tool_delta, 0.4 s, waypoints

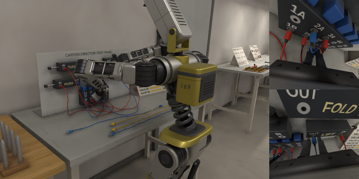R -136 331 1529, -34 67 66, 65 -34 68, 24. L -224 472 1411, -15 69 71, 61 -50 61, 12. Base. Camera 526, 1 27 96, 100 -2 0

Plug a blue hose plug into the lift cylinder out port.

R500500500 L496501498500500500488 B500500500
